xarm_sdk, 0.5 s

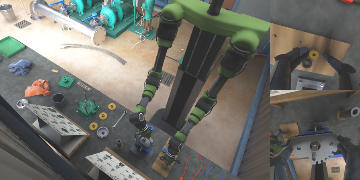R 594 0 1018, 4 5 -100, 2 -100 -4, 113, tips 0 -64 146, 12 66 147, -12 66 147. L 562 204 830, 0 0 -100, 98 21 0, 39, tips 0 29 145, 12 -28 146, -12 -28 147. Base. Camera 1039 209 2207, -51 -35 -79, -61 79 3
right.set_servo_cartesian([593.6, -0.4, 1018.0, -177.4, -2.3, 1.3])
right.set_gripper_position(759)
right.move_thumb(0.0, -63.5, 145.8)
right.move_index(11.5, 65.7, 146.8)
right.move_middle(-11.5, 66.5, 146.9)
left.set_servo_cartesian([561.7, 204.5, 829.9, 179.9, -0.1, 102.0])
left.set_gripper_position(265)
left.move_thumb(0.0, 28.7, 145.5)
left.move_index(11.5, -27.8, 146.4)
left.move_middle(-11.5, -27.7, 146.9)
base.move(0.0, 0.0, 0.0)

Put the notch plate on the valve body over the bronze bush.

right.set_servo_cartesian([593.5, 0.0, 1015.7, -178.6, -2.3, 1.6])
right.set_gripper_position(659)
right.move_thumb(0.0, -33.8, 147.9)
right.move_index(11.5, 37.1, 149.9)
right.move_middle(-11.5, 43.7, 150.2)
left.set_servo_cartesian([561.6, 204.5, 829.9, 179.9, -0.1, 102.0])
left.set_gripper_position(266)
left.move_thumb(0.0, 28.8, 145.5)
left.move_index(11.5, -27.9, 146.3)
left.move_middle(-11.5, -28.4, 146.8)
base.move(0.0, -0.1, 0.0)
